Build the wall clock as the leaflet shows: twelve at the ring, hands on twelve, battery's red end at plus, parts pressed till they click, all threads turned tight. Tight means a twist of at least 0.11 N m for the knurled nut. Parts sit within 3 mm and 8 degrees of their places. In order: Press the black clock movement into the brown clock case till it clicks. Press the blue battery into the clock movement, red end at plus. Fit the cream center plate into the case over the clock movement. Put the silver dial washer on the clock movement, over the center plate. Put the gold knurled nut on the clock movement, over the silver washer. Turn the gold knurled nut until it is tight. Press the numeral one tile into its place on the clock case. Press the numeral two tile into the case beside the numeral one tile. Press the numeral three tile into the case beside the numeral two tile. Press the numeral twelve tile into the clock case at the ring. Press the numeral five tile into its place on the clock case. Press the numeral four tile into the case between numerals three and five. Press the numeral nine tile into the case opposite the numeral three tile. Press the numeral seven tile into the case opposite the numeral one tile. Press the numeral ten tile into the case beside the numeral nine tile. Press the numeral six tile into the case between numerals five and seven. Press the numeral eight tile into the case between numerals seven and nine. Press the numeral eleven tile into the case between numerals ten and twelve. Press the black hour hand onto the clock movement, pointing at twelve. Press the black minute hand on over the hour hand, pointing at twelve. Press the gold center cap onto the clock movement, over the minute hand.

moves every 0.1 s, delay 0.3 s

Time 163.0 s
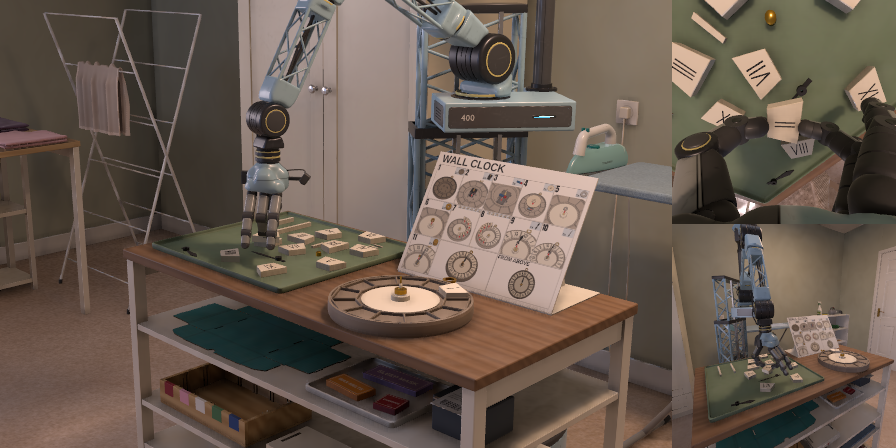C515 R466663818498600496492495400035t500469658i530606671m500528660r470606671e518497859

R551499461500479499500
R550499460500479499500
R548499458500480500500
R547499458500480500500
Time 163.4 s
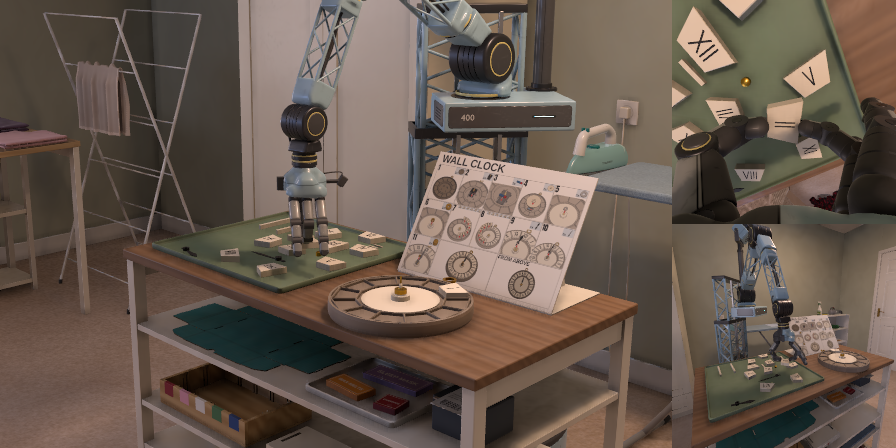C515 R489662802500600496523496403035t500469658i530606671m500528660r470606671e528494850

R547499456500479499500
R546499455499479499500
R544498454499479500500
R543498453500480500500
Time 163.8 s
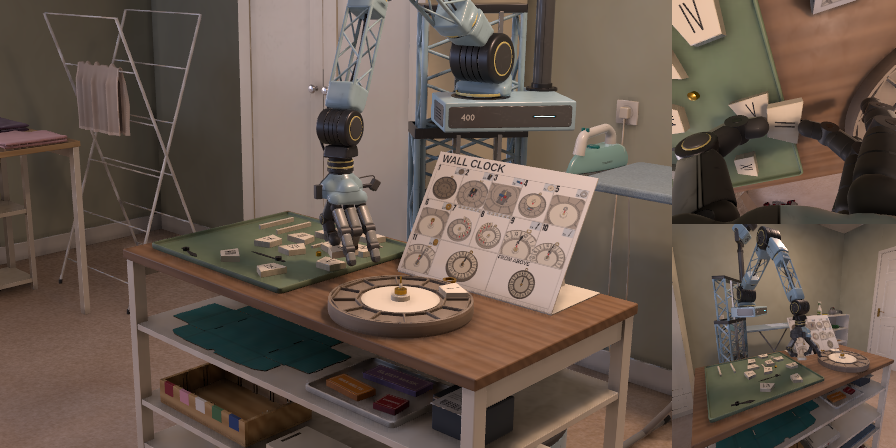C515 R510662783502600497552496415035t500469658i530606671m500528660r470606671e537495840

R543498451500480500500
R541499451499479500500
R540499450499479500500
R540499450499480500500
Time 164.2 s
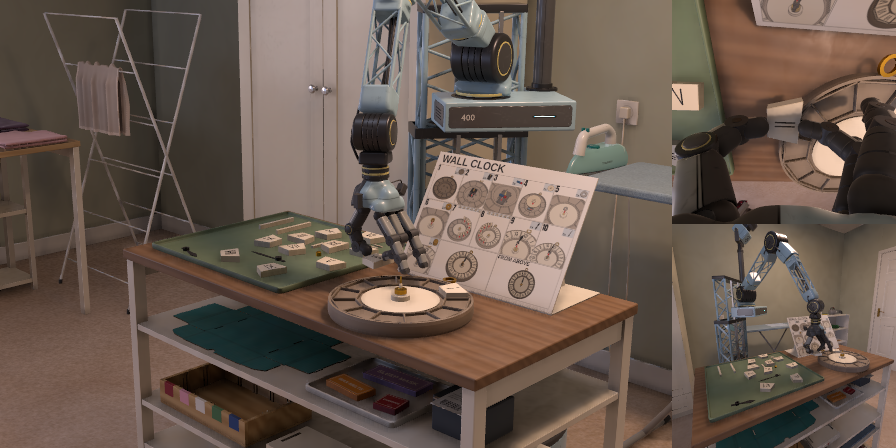C515 R529661762503600497576496435035t500469658i530606671m500528660r470606671e546499830

R540499449499481500500
R540499450500482500500
R538500453500487500500
R535502456499492500500
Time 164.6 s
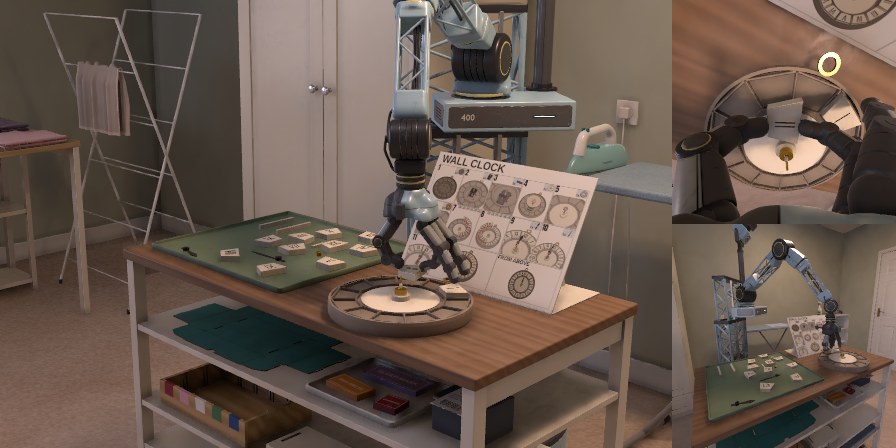C515 R546661740503600498592496462035t500469658i530606671m500528660r470606671e553508821

R526505467
R517506480
R508506491
R503503496
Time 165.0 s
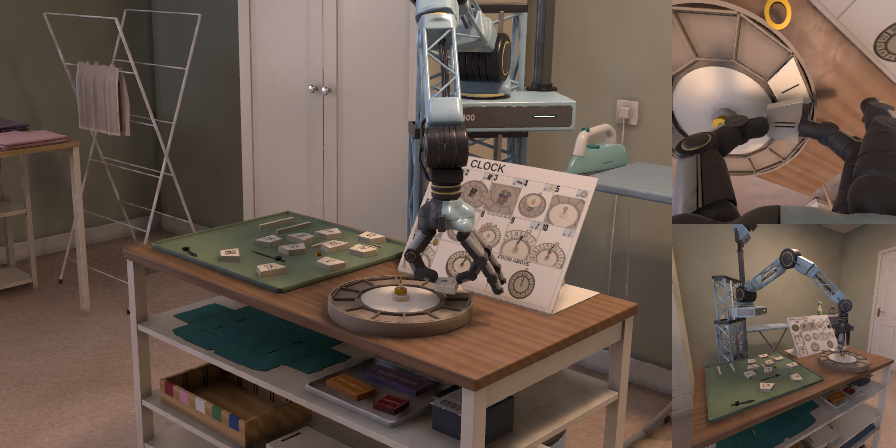C515 R561662722504600499597496475035t500469658i530606671m500528660r470606671e561519812

R500502499
hold
hold
R500500501
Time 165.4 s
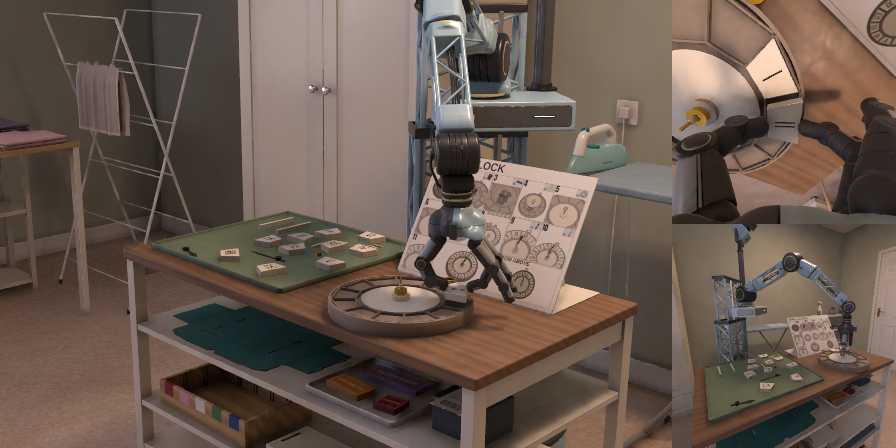C515 R563664719504600498597496475035t500469658i530606671m500528660r470606671e562522810

hold
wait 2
R499503501500499500500m500496498
R498506502i500502499r500501499
R499508502t500502499i500503498r500503498
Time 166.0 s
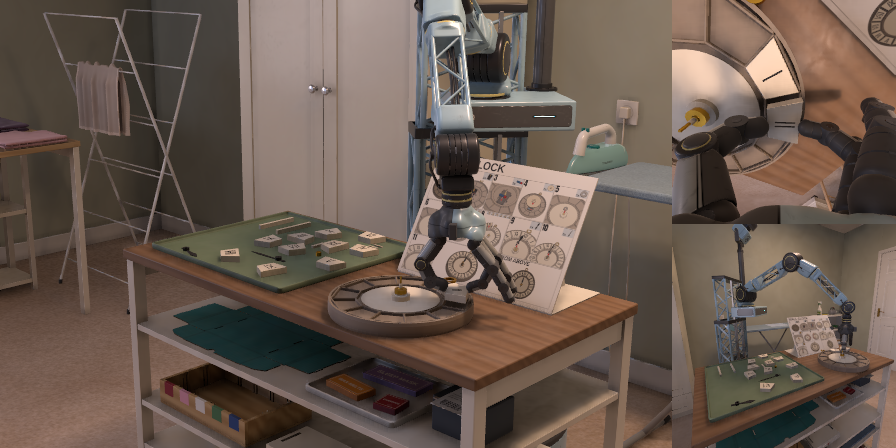C515 R563664719504600498597496475035t500469658i530606671m500528660r470606671e562521810

R500508501i500504497m500497499r500504497
R500508500i500504497r500504497
R500508499i500504498r500504497
R500508500i500504498r500504498
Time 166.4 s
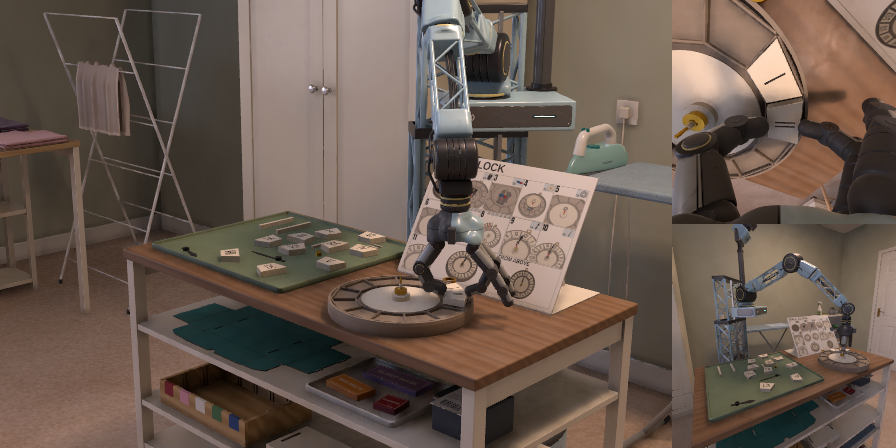C515 R563667720504600498597496475036t500469658i530608669m500528660r470608669e561523809

R500510500t500502500
R500513500i500501499r500502499
R500514500i500501499
Rr500501499
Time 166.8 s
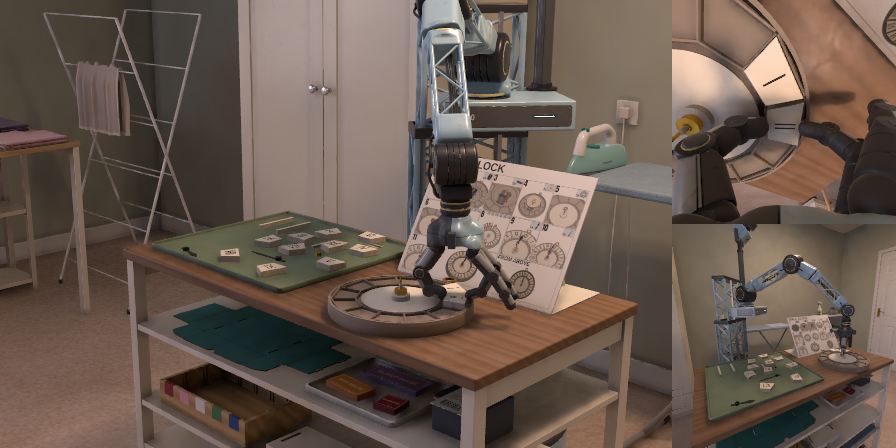C515 R563669720504600498597496475036t500469657i530613666m500529659r470613666e561525809

hold
Ri500501499
hold
Rt500502501m500497502
R500505500t500501500m500499500
R500500500t500499500i500500501m500500501
R500496500m500501500
